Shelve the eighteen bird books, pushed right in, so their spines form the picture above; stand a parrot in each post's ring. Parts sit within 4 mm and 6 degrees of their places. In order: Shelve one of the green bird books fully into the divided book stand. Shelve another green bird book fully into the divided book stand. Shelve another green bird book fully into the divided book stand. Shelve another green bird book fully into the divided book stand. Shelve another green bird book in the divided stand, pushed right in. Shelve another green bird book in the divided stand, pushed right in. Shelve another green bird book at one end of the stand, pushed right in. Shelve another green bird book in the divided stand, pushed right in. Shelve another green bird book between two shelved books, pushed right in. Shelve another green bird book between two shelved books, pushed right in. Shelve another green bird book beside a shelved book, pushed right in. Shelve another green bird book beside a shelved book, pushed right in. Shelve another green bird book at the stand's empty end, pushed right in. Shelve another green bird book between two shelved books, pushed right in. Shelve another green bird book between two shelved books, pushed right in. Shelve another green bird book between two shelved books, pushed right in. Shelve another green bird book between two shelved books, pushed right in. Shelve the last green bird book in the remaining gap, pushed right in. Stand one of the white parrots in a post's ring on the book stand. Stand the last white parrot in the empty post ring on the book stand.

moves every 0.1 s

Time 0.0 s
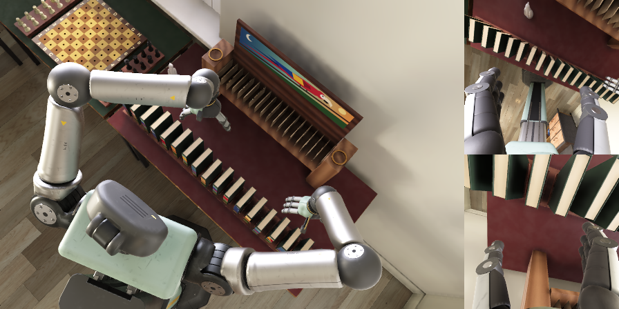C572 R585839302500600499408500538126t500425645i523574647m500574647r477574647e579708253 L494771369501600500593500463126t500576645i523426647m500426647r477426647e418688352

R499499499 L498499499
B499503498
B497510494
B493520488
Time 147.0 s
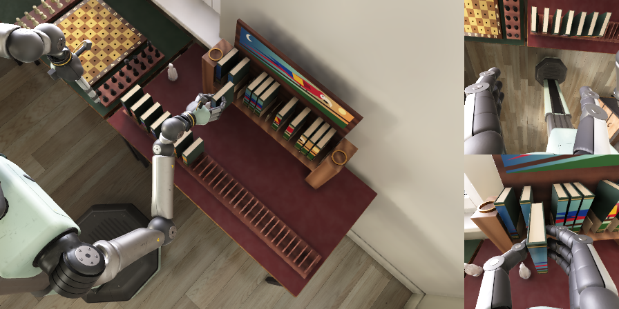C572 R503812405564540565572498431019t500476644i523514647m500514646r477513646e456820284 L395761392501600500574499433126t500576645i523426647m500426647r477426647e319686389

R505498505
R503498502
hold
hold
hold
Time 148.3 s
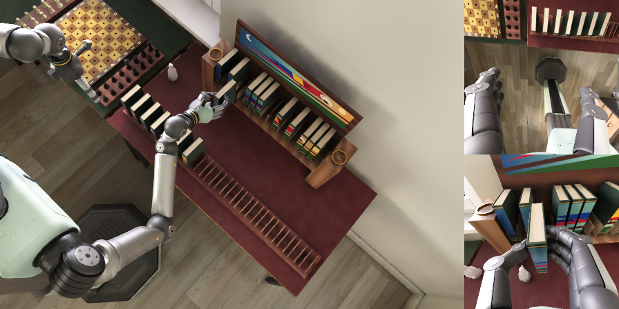C572 R505812407563540566573498431019t500476644i523514647m500514646r477514646e455820286 L395761392501600500574499433126t500576645i523426647m500426647r477426647e319686389

R508498504501499501500
R507498507
R504498504
hold
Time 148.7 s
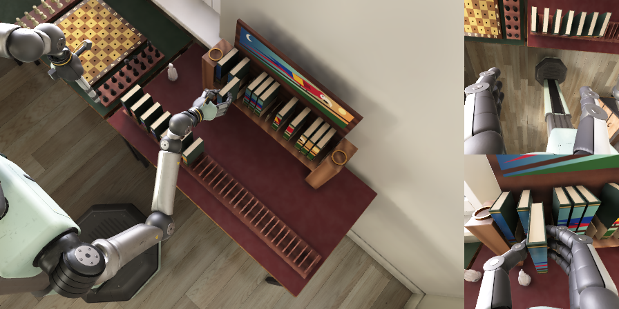C572 R508812409563540567573499432019t500476644i523514647m500514646r477513646e454820288 L395761392501600500574499433126t500576645i523426647m500426647r477426647e319686389

hold
hold
R509498509
R519498521e502486521
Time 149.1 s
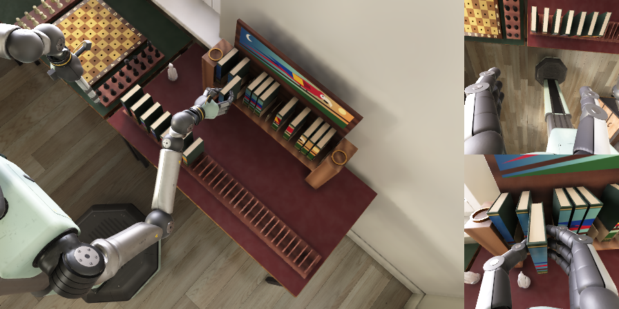C572 R510812412563540567573499432019t500476644i523514647m500514646r477513646e454819290 L395761392501600500574499433126t500576645i523426647m500426647r477426647e319686389

R521498524e504483524
R520499521
R513502514m500486494r500488495
R507504507
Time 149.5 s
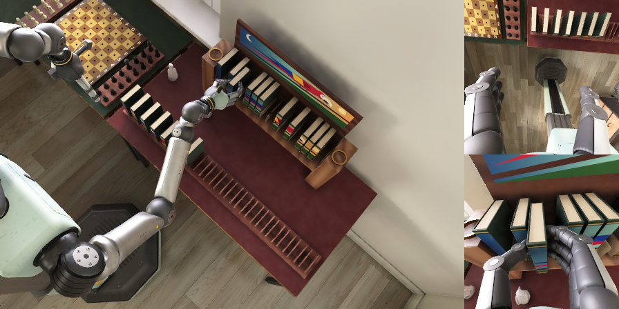C572 R518813420563541566573499432019t500476644i523514647m500514646r477514646e455813298 L396761392500600500574499433126t500576645i523426647m500426647r477426647e319686389

R502503501
hold
hold
hold
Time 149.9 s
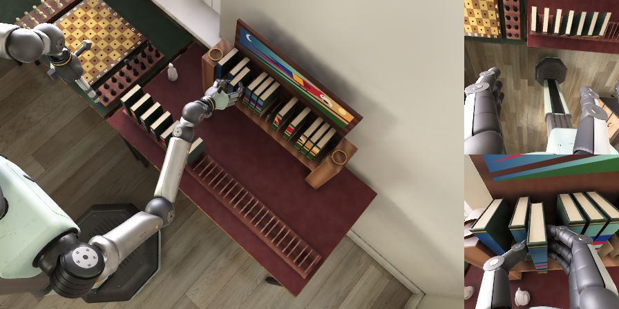C572 R518814421563540567573499432019t500477644i523514647m500514646r477514646e455812299 L395761392501600500574499433126t500576645i523426647m500426647r477426647e319686389

Rt500518494i500490496m500489496r500491497
R501499499t500506498i500496499m500496499r500497499
Rt500499500i500501500m500501500r500501500
hold
Rt500499500m500501500
Ri500501500r500501500
Rt500497500i500503499m500503499r500503499
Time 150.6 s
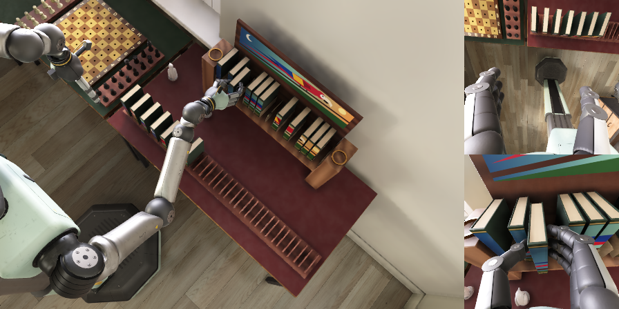C572 R518814421563540567573499432023t500475644i523516647m500516646r477516647e455812299 L395761392501600500574499433126t500576645i523426647m500426647r477426647e319686389

Rt500496500
Ri500502500r500502500
Rt500496500m500501500
R499501498t500496501
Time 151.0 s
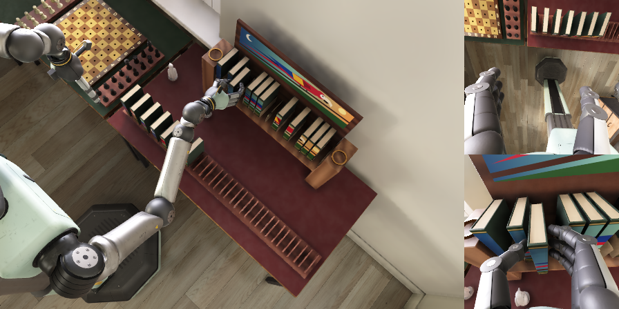C572 R519814421563540567573499432028t500473643i523519647m500518646r477519646e455812299 L395761392501600500574499433126t500576645i523426647m500426647r477426647e320686389

R494510492t500496501
R487520485499500501500t500498501i500501500m500501501r500501500
R480529480t500501501i500504500m500505501r500505500
R475533481500500501500i500505500e491518479
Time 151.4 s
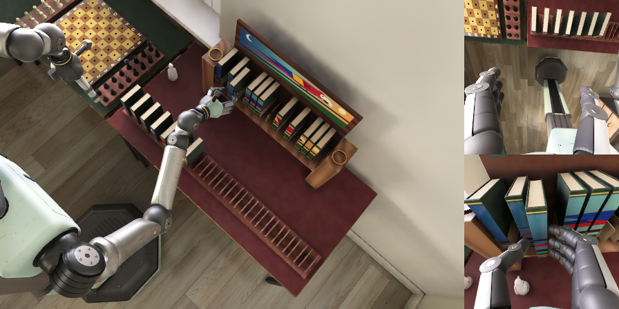C572 R513822416562541567573499432032t500470644i523520647m500520646r477520646e452818293 L395761392501600500574499433126t500576645i523426647m500426647r477426647e319686389

R476528495500500501500t500502500
R483518510t500503500m500502500
R494508515500499501500t500503500
R506502513
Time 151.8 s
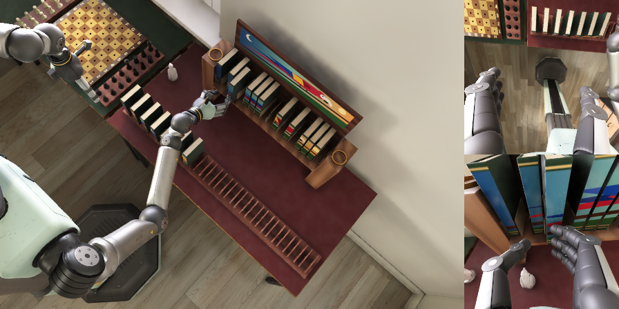C572 R507831419561542567574500433032t500473645i523523647m500524647r477524646e448820293 L395761392501600500574499433126t500576645i523426647m500426647r477426647e320686389

R511499512
R511499511i500501500
R510498510
R509498508
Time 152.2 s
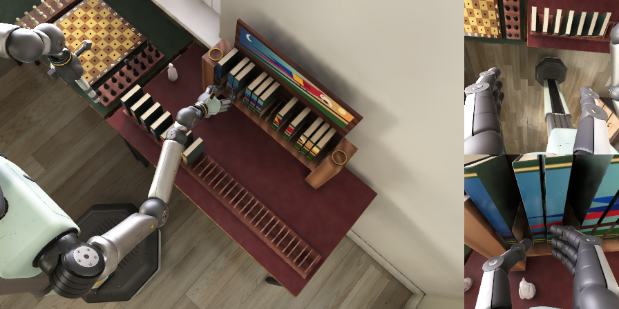C572 R511831424561542567574500433032t500474645i523523646m500524647r477524646e449816299 L395761392501600500574499433126t500576645i523426647m500426647r477426647e319686389

R505499504
R502499502500500500500i500502501
Ri500502502
Ri500503502
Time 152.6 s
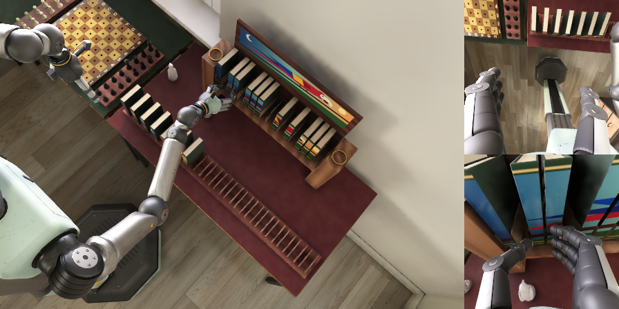C572 R512831424562542567573500432032t500474645i523523645m500524647r477524646e449815300 L395761392501600500574499433126t500576645i523426647m500426647r477426647e320686389

R500499499
R492497490
R482496477i500503502e501515478
R473498465i500499500e500521467
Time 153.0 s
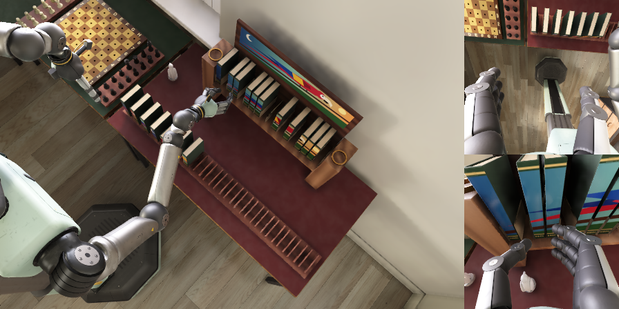C572 R508831420561542567574500432032t500474645i523526647m500524647r477524646e449819295 L396761393500600499574499433126t500576645i523426647m500426647r477426647e320686389

R471500457e497522462
R470503455e496520461
R472505455e497517461
R473507456e497514462
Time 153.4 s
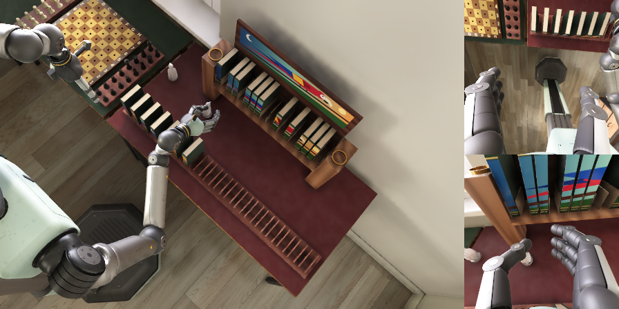C572 R494832399561542567574500433032t500474645i523524647m500524647r477524646e448828277 L395761392501600500574499433126t500576645i523426647m500426647r477426647e319686389

R472507456e497511462
R472507456e497508463
R471507455e496507464
R471507455e494506466
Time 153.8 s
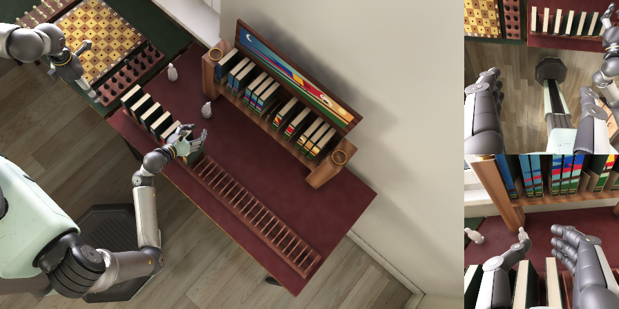C572 R481835380561542567574501433032t500474645i523524647m500524647r477524646e446832260 L395761392501600500574499433126t500576645i523426647m500426647r477426647e320686389

R472507455e492505467
R472510456e489504467
R473515459e487503466
R476526465e487501467
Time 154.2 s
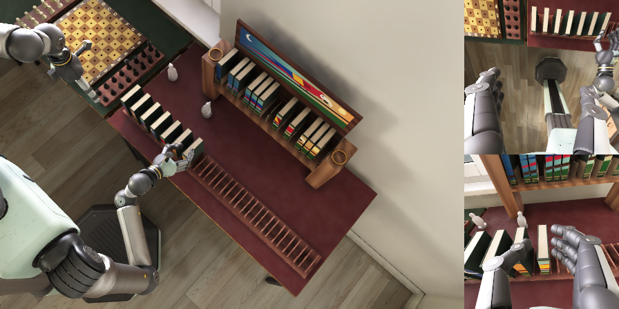C572 R470841362561542567574501433032t500474645i523524647m500524647r477524646e442833245 L395761392501600500574499433126t500576645i523426647m500426647r477426647e320686389

R479535472e489500470
R486537482e493499479
R493532491500500499500e497499489
R499519498e500499497
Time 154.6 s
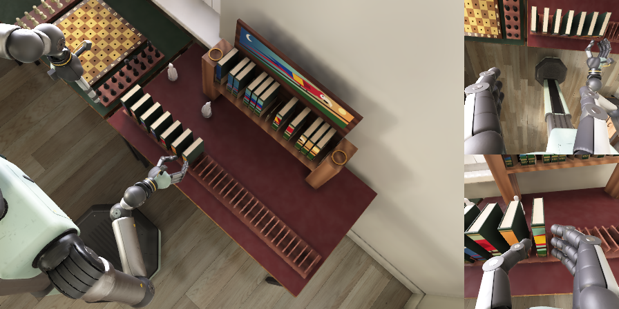C572 R465856356561542567574500433032t500474645i523524647m500524647r477524646e438833235 L395761392501600500574499433126t500576645i523426647m500426647r477426647e320686389

R501507501
R501500501
hold
hold
hold
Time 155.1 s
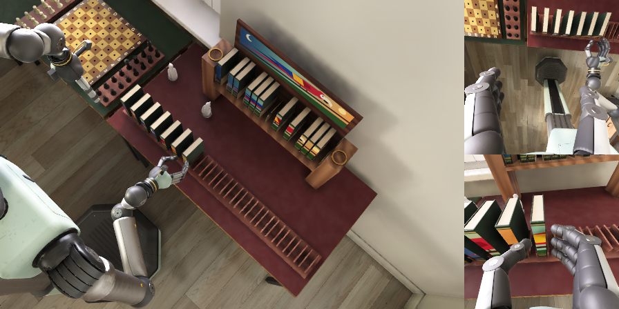C572 R465856356561542567574500433032t500474645i523524647m500524647r477524646e438833235 L395761392501600500574499433126t500576645i523426647m500426647r477426647e320686389

hold
R500499500
hold
hold
hold
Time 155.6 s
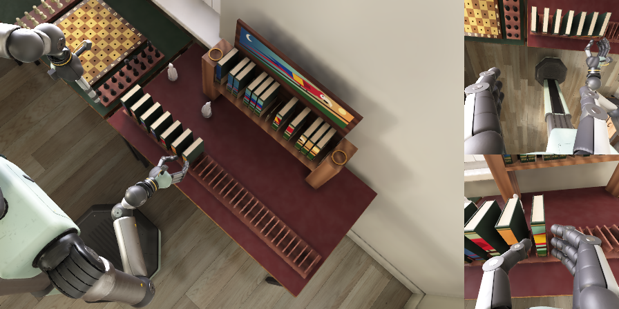C572 R465856356561542567574500433032t500474645i523524647m500524647r477524646e438833235 L395761392501600500574499433126t500576645i523426647m500426647r477426647e320686389

R506501507
R512503515
R514503516
R512502513
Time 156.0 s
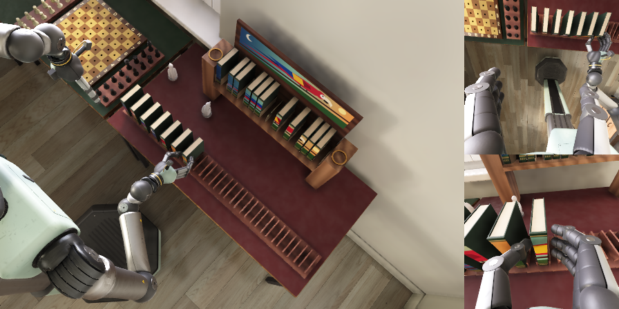C572 R470858362561542567574500433032t500474645i523524647m500524647r477524646e440833239 L395761392501600500574499433126t500576645i523426647m500426647r477426647e320686389

R506501507
hold
hold
R500498499
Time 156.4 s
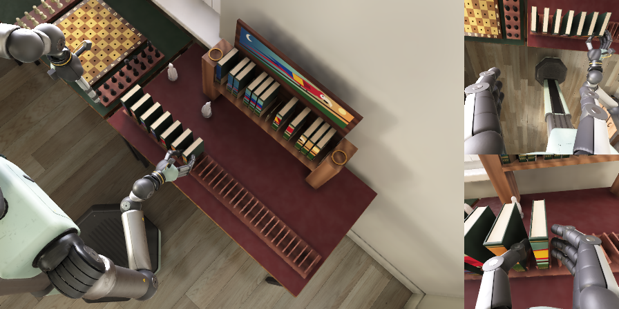C572 R471858364561542567574500433032t500474645i523524647m500524647r477524646e441833241 L395761392501600500574499433126t500576645i523426647m500426647r477426647e320686389

Rt500501500i500497499m500498500r500499500
Rt500505500i500494499m500495500r500495500
hold
Rt500504500i500496500m500495500r500495500
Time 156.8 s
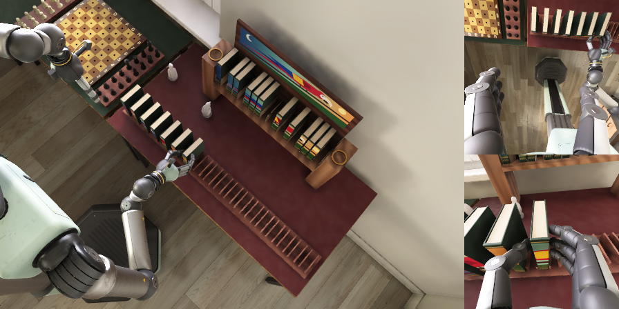C572 R471858364561542567574500433025t500477645i523520646m500520647r477520646e441833241 L395761392501600500574499433126t500576645i523426647m500426647r477426647e320686389

Rt500499500i500496500m500495500r500495500
Ri500501500m500495500r500495500
Rm500501500r500495500
Rt500506498i500498499m500498499r500499499
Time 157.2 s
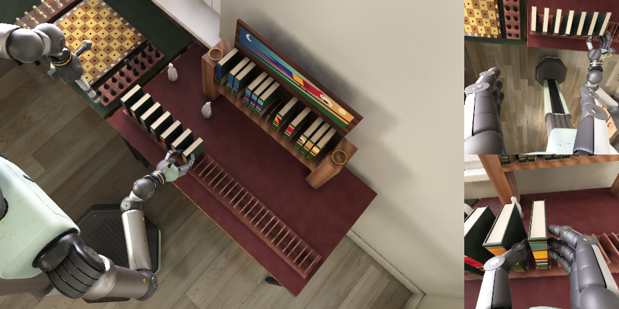C572 R471858364561542567574500433024t500475645i523519646m500517647r477516647e441833241 L395761392501600500574499433126t500576645i523426647m500426647r477426647e320686389

Rt500517495i500492498m500493498r500495498
Rt500525490i500487496m500488496r500490496
R499497499t500525489i500488496m500487495r500488495
R499483499i500487496m500486495r500487495e504499504
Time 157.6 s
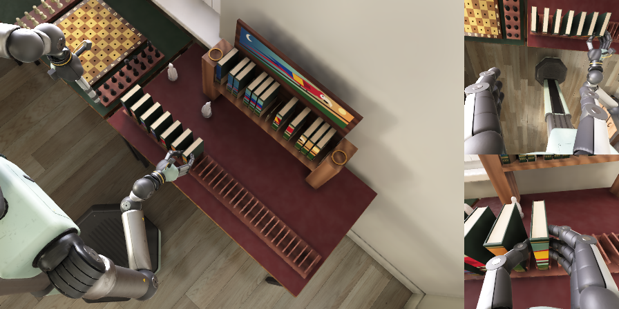C572 R471857363561542567574500433019t500480644i523517646m500517647r477516646e441833241 L395761392501600500574499433126t500576645i523426647m500426647r477426647e320686389

R502466500e507498507
R513458501e512496507
R525457501e519493506
R537463501500501499500e526488502
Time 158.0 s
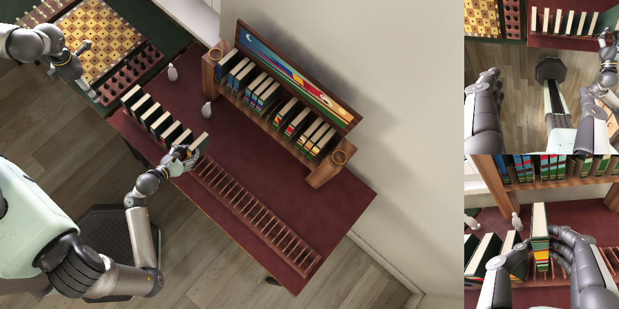C572 R477842364561542567574500433019t500480644i523517647m500517647r477516646e446832243 L395761392501600500574499433126t500576645i523426647m500426647r477426647e320686389

R544469502e528485498
R547472501e527485494
R547473500501500499500e521488494
R546472501e515491498
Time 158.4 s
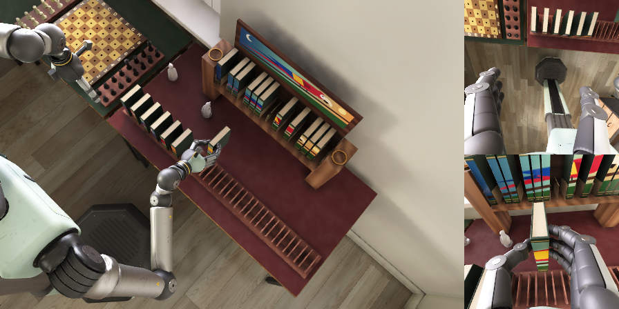C572 R501828365562542566573499432019t500480644i523517647m500517647r477516646e457826241 L396761392500600500574499433126t500576645i523426647m500426647r477426647e320686389

R546472501501501499500e511493505
R545473501e508496511
R546473502500500499500
R541476502500500499500t500523490i500486494m500485494
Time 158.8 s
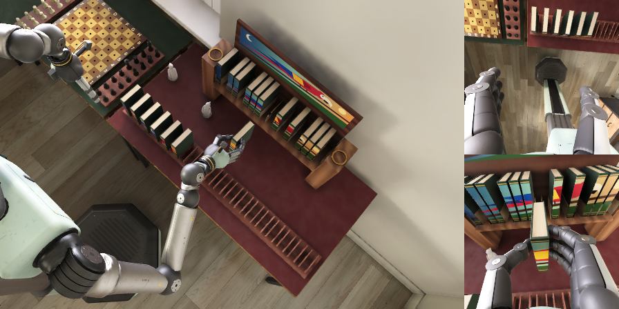C572 R522817366564541565572498431019t500480644i523517647m500517647r477516646e461823245 L396761392501600500574499433126t500576645i523426647m500426647r477426647e320686389

R534480503501500499500
R526486508
R520492513e510492519
R514496513
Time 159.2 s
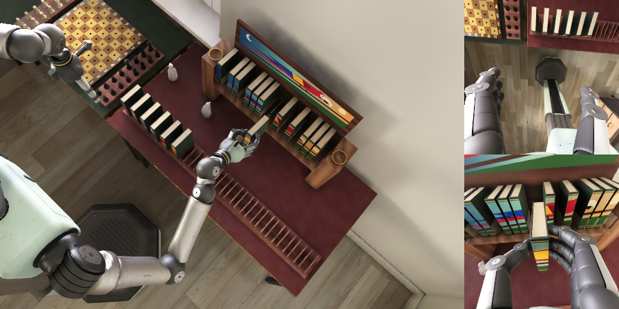C572 R533813371564540565572498431019t500479644i523517646m500517647r477516646e465821253 L396761392500600500574500433126t500576645i523426647m500426647r477426647e320686389

R510497511
R505498508
R503498504
R501498501
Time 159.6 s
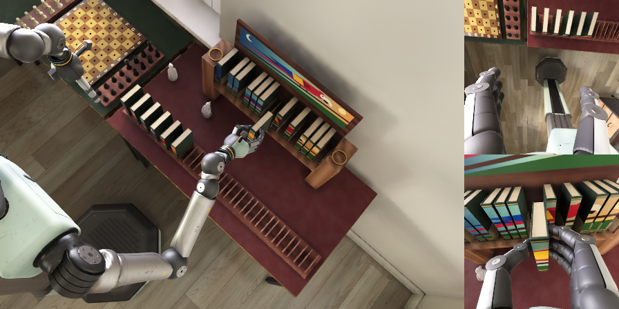C572 R536813374564541565572498431019t500479644i523517646m500517646r477516646e466820257 L396761392500600500574499433126t500576645i523426647m500426647r477426647e319686389

hold
hold
hold
R502498501500499499500
R505497504501499498500
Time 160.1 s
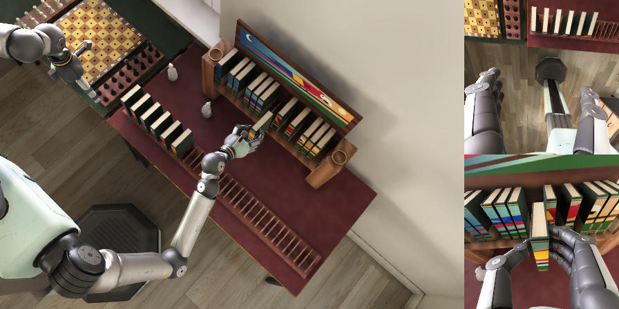C572 R537813374564540566573498431019t500479644i523517646m500517646r477516646e466820258 L396761392501600500574499433126t500576645i523426647m500426647r477426647e319686389

R507496506501499498500
R506497507
R504498505
hold
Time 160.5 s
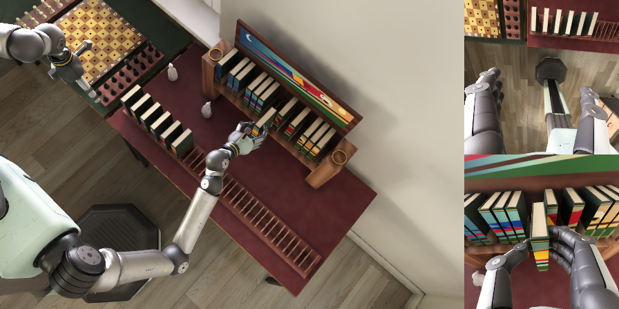C572 R540812378564539567573497432019t500479644i523517646m500517647r477516646e468818261 L396761392500600500574500433126t500576645i523426647m500426647r477426647e319686389

R499498499
hold
hold
hold
R507499508
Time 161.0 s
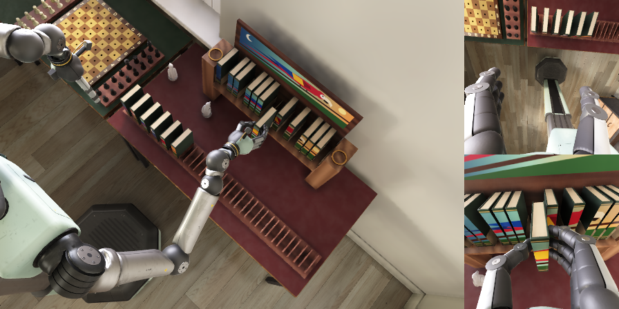C572 R540812377564539567573497432019t500479644i523517646m500517647r477516646e468818261 L396761392500600500574500433126t500576645i523426647m500426647r477426647e319686389

R515499517e509490520
R519498522e510486524
R518499521e508487524
R512502514e505491518
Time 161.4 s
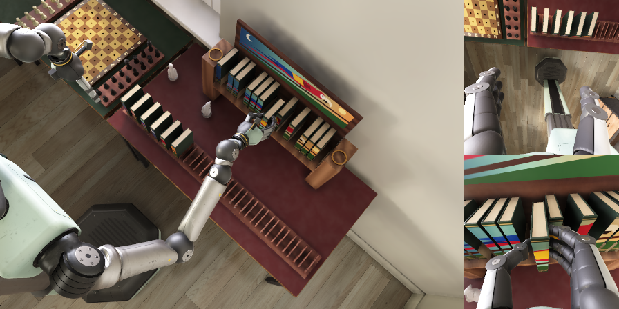C572 R549813387564539567573497432019t500479644i523517646m500517647r477516646e471814270 L396761392500600500574500433126t500576645i523426647m500426647r477426647e320686389

R506505507
R502503501
R499500499
hold
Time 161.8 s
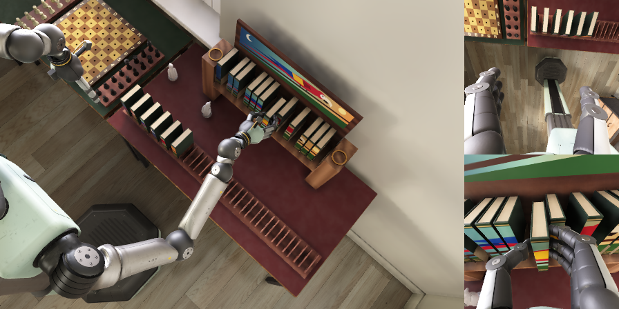C572 R550814388564539567573497432019t500479644i523517646m500517647r477516646e471813272 L395761392501600500574499433126t500576645i523426647m500426647r477426647e319686389

hold
R499499499500500500500t500517494i500489496m500489496r500491497
Rt500506498i500496499m500496499r500497499
Rt500499500i500501500m500501500r500501500
hold
Ri500501500m500501500r500501500
Rt500499500i500501500m500501500r500501500
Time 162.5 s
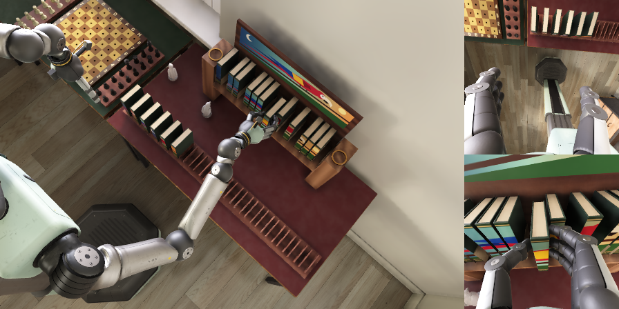C572 R550814388564539567573497432024t500477645i523519647m500519647r477519647e471813272 L395761392500600500574499433126t500576645i523426647m500426647r477426647e319686389

Rt500497500i500503500m500503500r500503500
Rt500496500i500503500m500503500r500503500
Rt500497500i500503500m500503500r500503500
Rt500499500i500503500m500503500r500503500
R499501498
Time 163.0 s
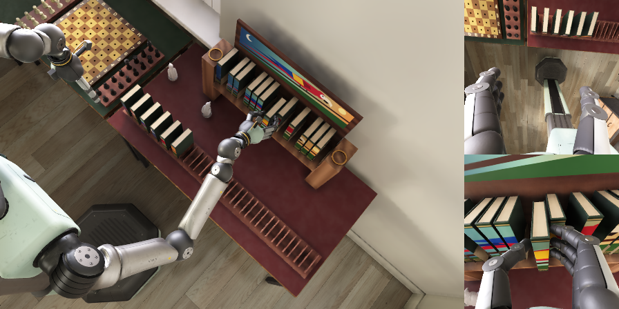C572 R550814388564539567573497432030t500474645i523523647m500522647r477522647e471813272 L395761392500600500574499433126t500576645i523426647m500426647r477426647e319686389

R493509492500500501500r500502500
R487519486
R483529484500500502500
R480534487500499502500e489513483
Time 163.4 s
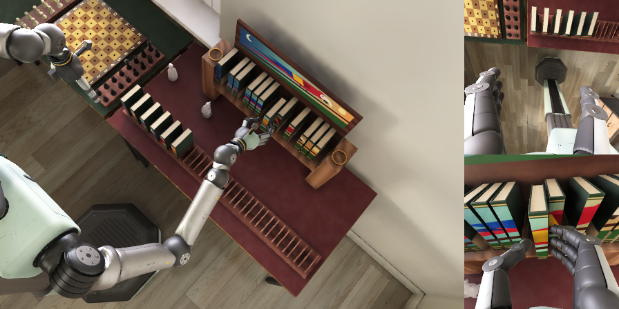C572 R545823384563540567573498432032t500474645i523524647m500524647r477524647e468818266 L395761392500600500574499433126t500576645i523426647m500426647r477426647e319686389

R481527499500499502500e492507494
R485518511e495503507
R495509515499500501500
R505502514
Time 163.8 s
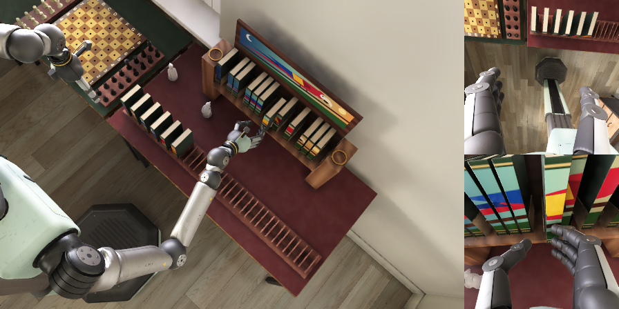C572 R539832386561542567574500433032t500474645i523524647m500524647r477524647e465820266 L395761392500600500574499433126t500576645i523426647m500426647r477426647e320686389

R510498512
R510499511
R509499510
R508498509
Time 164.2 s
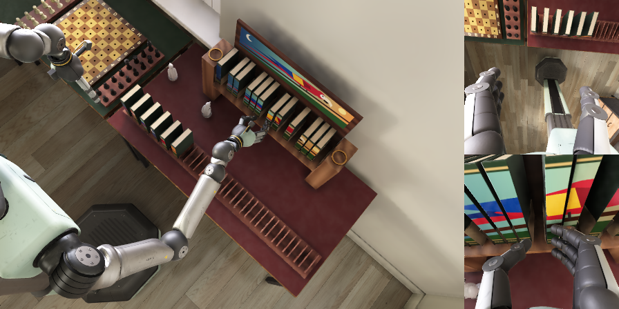C572 R544832391561542567574500432032t500474645i523523646m500524647r477524647e467817273 L395761392500600500574500433126t500576645i523426647m500426647r477426647e320686389

R505498506
hold
hold
hold
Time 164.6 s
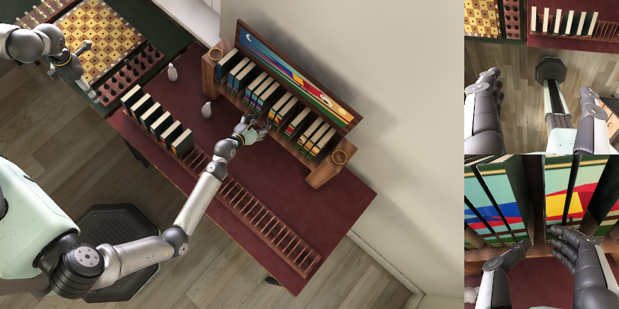C572 R545832393561542567574500432032t500474645i523523646m500524647r477524647e467816275 L395761392501600500574499433126t500576645i523426647m500426647r477426647e320686389

R489497489i500502501
R477496478e495512474
R465498474i500501500e491515468
R456499475i500499500e487515469
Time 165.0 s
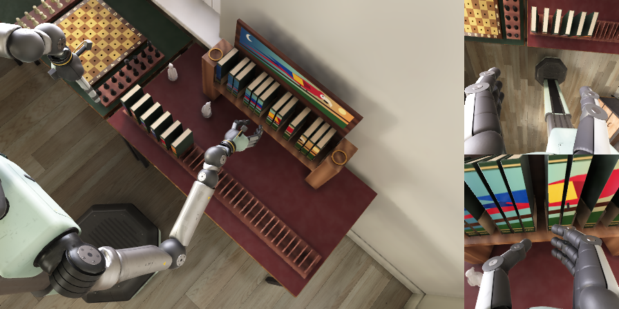C572 R534831385561542567574500433032t500474645i523525647m500524647r477524647e465820265 L396761392500600500574499433126t500576645i523426647m500426647r477426647e319686389

R450502479i500499500e485514472
R450504484e486511476
R449506486e488509479
R450506486e490507481
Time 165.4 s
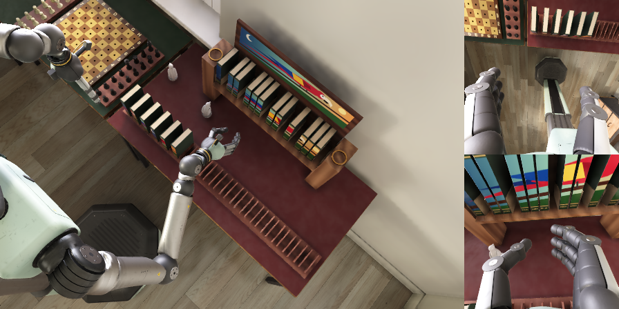C572 R512833378561542567574500433032t500474645i523524647m500524647r477524647e459826253 L395761392501600500574499433126t500576645i523426647m500426647r477426647e320686389

R449506485e490506484
R449505484e491505487
R450505485e490505493
R450506486e487506498
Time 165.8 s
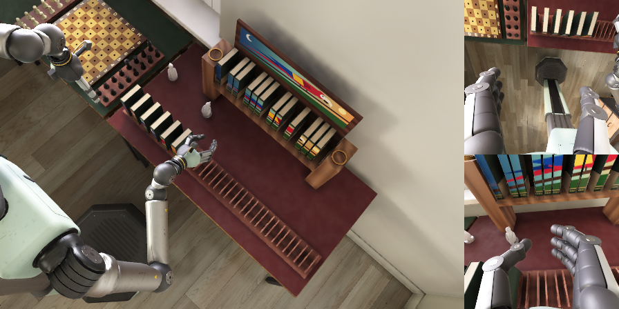C572 R490836371561542567574500433032t500474645i523524647m500524647r477524647e454828247 L395761392500600500574499433126t500576645i523426647m500426647r477426647e320686389

R450505486e483509503
R450506486
R452511487
R452517489
